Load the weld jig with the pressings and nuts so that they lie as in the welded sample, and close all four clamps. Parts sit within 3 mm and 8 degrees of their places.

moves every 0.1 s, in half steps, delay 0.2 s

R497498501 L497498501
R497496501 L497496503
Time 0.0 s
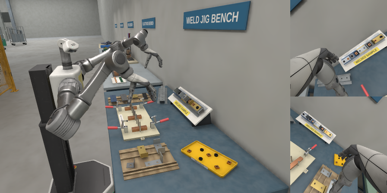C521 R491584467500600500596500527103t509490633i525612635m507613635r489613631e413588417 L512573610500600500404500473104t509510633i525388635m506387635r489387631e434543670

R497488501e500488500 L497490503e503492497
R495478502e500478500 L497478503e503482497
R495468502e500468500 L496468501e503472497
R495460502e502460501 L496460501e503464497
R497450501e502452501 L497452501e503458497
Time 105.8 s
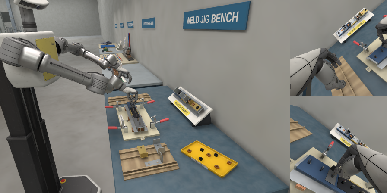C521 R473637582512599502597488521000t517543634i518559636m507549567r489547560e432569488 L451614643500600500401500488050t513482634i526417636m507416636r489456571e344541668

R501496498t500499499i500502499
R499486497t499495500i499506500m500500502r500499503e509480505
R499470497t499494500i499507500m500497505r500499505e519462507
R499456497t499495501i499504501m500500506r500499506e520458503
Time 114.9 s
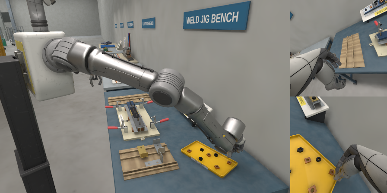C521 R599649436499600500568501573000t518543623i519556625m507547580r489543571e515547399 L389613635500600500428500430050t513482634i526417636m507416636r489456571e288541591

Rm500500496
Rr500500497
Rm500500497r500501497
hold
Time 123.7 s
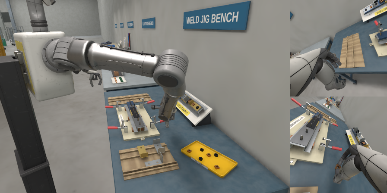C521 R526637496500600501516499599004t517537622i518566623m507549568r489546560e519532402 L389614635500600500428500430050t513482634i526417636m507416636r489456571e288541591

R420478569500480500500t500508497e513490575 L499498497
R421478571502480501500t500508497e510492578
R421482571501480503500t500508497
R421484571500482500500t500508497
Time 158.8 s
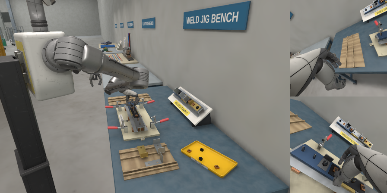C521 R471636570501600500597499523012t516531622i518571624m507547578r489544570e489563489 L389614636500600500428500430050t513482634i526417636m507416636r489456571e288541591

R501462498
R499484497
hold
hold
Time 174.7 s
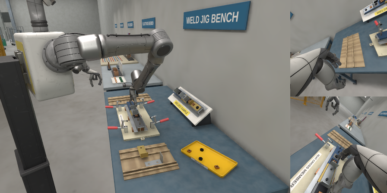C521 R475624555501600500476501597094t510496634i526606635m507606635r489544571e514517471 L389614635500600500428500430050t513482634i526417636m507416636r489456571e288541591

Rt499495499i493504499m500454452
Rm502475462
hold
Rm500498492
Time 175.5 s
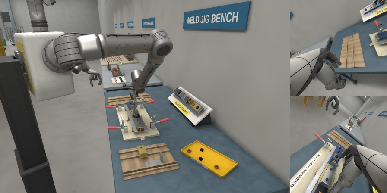C521 R475624555501600500476501597073t509490633i517612634m506547582r489544571e514517471 L389614636500600500428500430050t513482634i526417636m507416636r489456571e288541591

R525506430504474501500t502511500i500490500
R531510409503466503500t502511500i500490500
R538512397503460503500t502510500i500490500
R539512393503458503500t502510500i500490500
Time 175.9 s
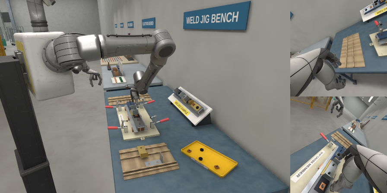C521 R477624547501600501465499594056t511502634i516602636m506548580r489544571e518518463 L389614636500600500428500430050t513482634i526417636m507416636r489456571e288541591

R540512391503456503500t502511500i500490500
R540512391502456505500t502510500i500490500
R540514389502456505500t502509500i500489500e508512424
R540512389502456505500t501507500i500489500
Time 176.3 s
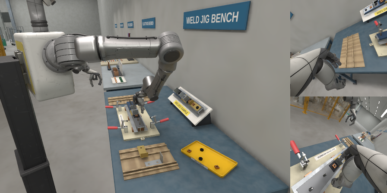C521 R485627525499600504439496579037t513515634i516589635m506548580r489544571e523520443 L389614635500600500428500430050t513482634i526417636m507416636r489456571e288541591

R540512389500456506500t501506500i500489500
R540512391500456506500t501507500
R541512394500456506500t501507500i500495500
R541512394500456506500t501502500i500496500
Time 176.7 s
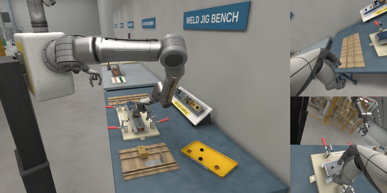C521 R493629503494600506418492556021t514525634i517576636m506547580r489544571e524521428 L389614635500600500428500430050t513482634i526417636m507416636r489456571e288541591

R539512393500456506500t501503500e498512471
R539514393498456506500t500505499i500493498m500500499e496516471
R540514391499456504500t500499500i500499500m500499500e497514478
R541512394498454506500t500499500e496514482
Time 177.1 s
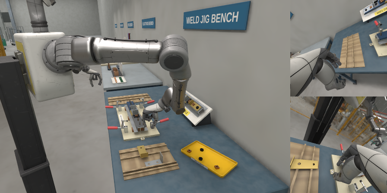C521 R501632481488599505405487528013t515530634i517571636m506547580r489544571e523522419 L389614635500600500428500430050t513482634i526417636m507416636r489456571e288541591

R540512395498456506500t500506499i501494499m500500499r500500499e497518484
R537514398496458505500t500501501i499501500m500501500r500500501
R533516410497462503500i499502500
R526516429497470503500m500500501r500500501e499520497
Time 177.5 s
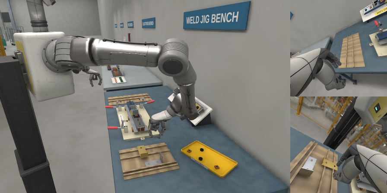C521 R509635458483599501401484496009t516532634i517568635m506547580r489544571e522525412 L389614635500600500428500430050t513482634i526417636m507416636r489456571e288541591

R518518451497480501500t500499500e498528495
R511518470497488501500
R503512486498494499500
hold
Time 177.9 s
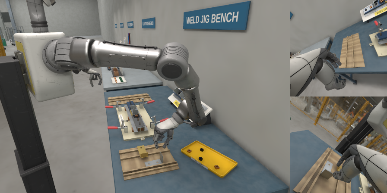C521 R515638443481598496405481476010t515532635i516569635m507547580r489544572e521528409 L389614635500600500428500430050t513482634i526417636m507416636r489456571e288541591

hold
hold
hold
hold
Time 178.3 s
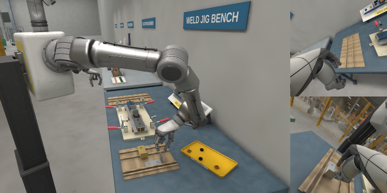C521 R515640441481598495406481473010t515532634i516569635m507547581r489544572e521529410 L389614635500600500428500430050t513482634i526417636m507416636r489456571e288541591

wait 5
R498498499
hold
hold
R496514501
R493528502498498499500
R495536502
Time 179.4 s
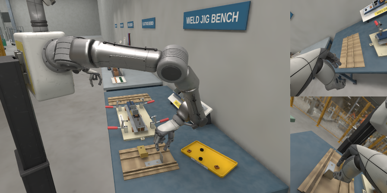C521 R515640442482598495406481473010t515532634i516569635m507547581r489544572e521529410 L389614635500600500428500430050t513482634i526417636m507416636r489456571e288541591

R498534499
R498528499
R499520497
R499510497
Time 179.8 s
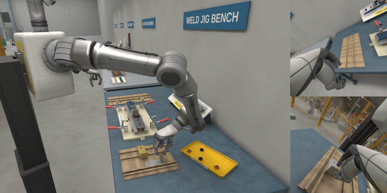C521 R514647442481598494406480473010t515532634i516569635m507547581r489544572e521535413 L389614635500600500428500430050t513482634i526417636m507416636r489456571e288541591

hold
hold
Rt501504500i500497500
Rt501506500i500496500
Ri500496500
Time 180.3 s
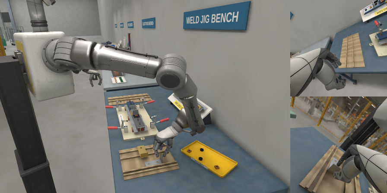C521 R514649442482598494406481473010t515532634i516569635m507547581r489544572e521537414 L389614635500600500428500430050t513482634i526417636m507416636r489456571e288541591

Rt501505500i501495500
Rt501504500i501495500
Rt501504500i501495500
Rt501504500i500495500
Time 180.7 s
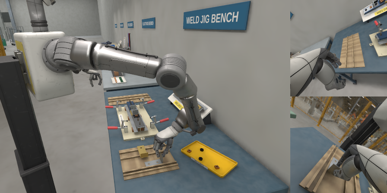C521 R514649442482598494406481473000t517539634i517564636m507547580r489544572e521537414 L389614635500600500428500430050t513482634i526417636m507416636r489456571e288541591

Rt501504500i500495500
Rt500499500i500495500
Rt502515494i503485494m500500498r500500498
Rt504531485i506471484m500500496r500500497
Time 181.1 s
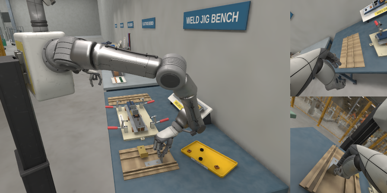C521 R514649442482598494406481473000t517542635i517559636m507547580r489544572e521537414 L389614635500600500428500430050t513482634i526417636m507416636r489456571e288541591

Rt506543475i509462473r500500497
R498494499t505540476i508462474m500500497r500500497
R498486499t505540477m500500497r500500497
R499474497t505539477m500500497r500500497
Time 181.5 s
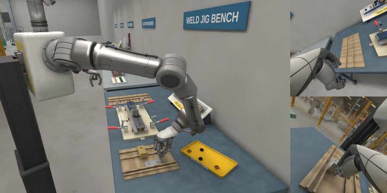C521 R514649442482598494406481473000t518545633i518557635m507547577r489544569e521537414 L389614635500600500428500430050t513482634i526417636m507416636r489456571e288541591

R499462497t505539478i509461474m500500497r500500497
R498464499t505539477m500500497r500501497
R498480499t505539477m500500497r500501497
R498494499t505538477m500500497r500501497
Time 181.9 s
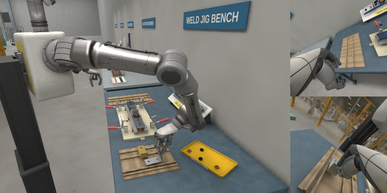C521 R514644442482598494406481473000t518545633i518557635m507547573r489544565e521533412 L389614635500600500428500430050t513482634i526417636m507416636r489456571e288541591

Rt505538478m500500497
Rt505538478m500501497r500501498
R497486501500502500500t505538478
R495464509500504500500t505538478r499502499
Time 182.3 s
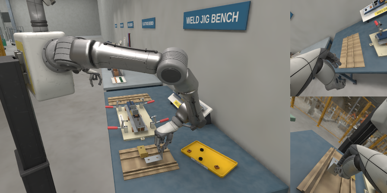C521 R514642442482598494406481473000t518545633i518557635m507548569r489545561e521532411 L389614635500600500428500430050t513482634i526417636m507416636r489456571e288541591

R492448529500510500500t505538478
R484446556501518503500t505538478
R478452577501526503500t505538478
R475462591499530502500t505538478e506492525
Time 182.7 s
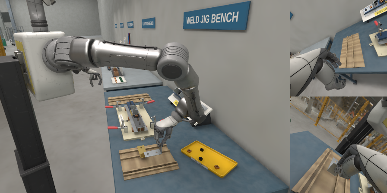C521 R513635447482598495404481478000t518545633i518557635m507548568r488547560e521527410 L389613635500600500428500430050t513482634i526417636m507416636r489456571e288541591

R474474595499532502500t505538478e504496529
R471480596501532503500t505538478e504506529
R470482595502532501500t505538478e503508527
R468486595502532501500t505538478e504510531
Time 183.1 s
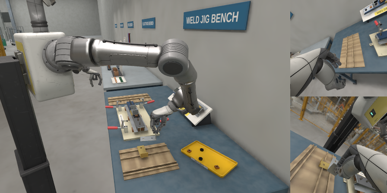C521 R508628466480598498402480499000t518545633i518557635m507548568r488547560e522525414 L389614635500600500428500430050t513482634i526417636m507416636r489456571e288541591

R468486595502532501500t505538478
R470488595502534501500t505538478
R468488599502534501500t505538478
R467488597502532501500t505538478
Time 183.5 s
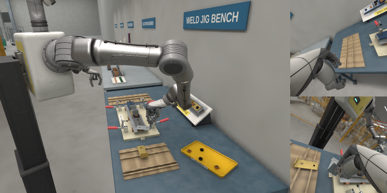C521 R502625487480598503404480521000t518545633i518557635m507548568r488547560e523526420 L389614635500600500428500430050t513482634i526417636m507416636r489456571e288541591

R465486596504532499500t505538478
R465488596504534499500t505538478
R465488596502534501500t505538478
R464488598502532501500t505538478
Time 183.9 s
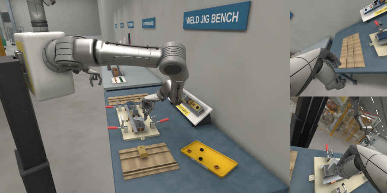C521 R496623508481598507412480543000t518545633i518557635m507548568r488547560e523528427 L389614636500600500428500430050t513482634i526417636m507416636r489456571e288541591

R464486600504532499500t504538478
R462486599504534499500t504538478
R463488597503534499500t504538478i509460473
R462488599503534499500t504538478
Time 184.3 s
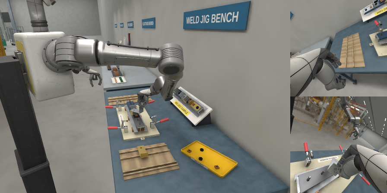C521 R489621529483598512424479562000t518545633i518557635m507548568r488547560e523530437 L389614636500600500428500430050t513482634i526417636m507416636r489456571e288541591

R462486599504532499500t504538478
R462486599504532499500t504538478
R459490600503534499500t504538478
R459492602503534499500t504538478
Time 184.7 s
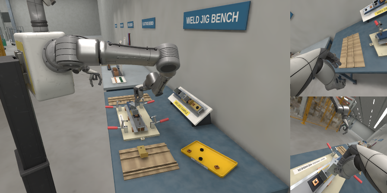C521 R481618550486598516441479578000t518545633i518557635m507548568r488547560e521531450 L389614636500600500428500430050t513482634i526417636m507416636r489456571e288541591

R459498600503532499500t504538478
R459506600504532499500t504538478
R463518591504530499500t504538478
R471530573503524499500t504538478
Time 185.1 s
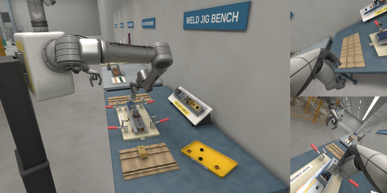C521 R473618572490598518460479589000t518545633i518557635m507548568r488547560e515531467 L389614636500600500428500430050t513482634i526417636m507416636r489456571e288541591

R481536546503516499500t504538478
R490536522t504538478
R496524505503504497500t504538479
Rt504538479
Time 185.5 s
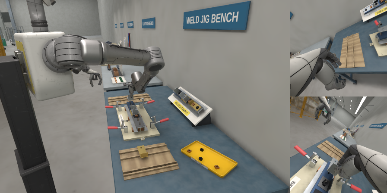C521 R468625586492598520474478594000t518545633i518557635m507548568r488547560e507537481 L389614636500600500428500430050t513482634i526417636m507416636r489456571e288541591

R499500497t504538479
Rt504538478
Rt504538478
Rt504538478
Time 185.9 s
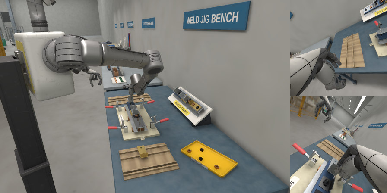C521 R468627587493598521475478594000t518545633i518557635m507548568r488547560e506541481 L389614635500600500428500430050t513482634i526417636m507416636r489456571e288541591

Rt504538478
Rt504538479
Rt504538479
Rt504538479
Rt504538479
Rt504538479
Rt504538479
Rt504538478
Rt504537478
R499496496t504537478
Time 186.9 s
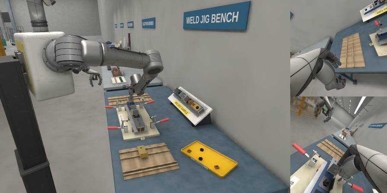C521 R468627587493597521475478594000t518546633i518557635m507548568r488547560e505541481 L389614636500600500428500430050t513482634i526417636m507416636r489456571e288541591

Rt504537479
Rt504537479
Rt504537479i509459472
Rt504537479
R501498496t504537479
R501502496t504537479
R502506494t504537479
R500508494502502501500t504537479
R499508496t504537479
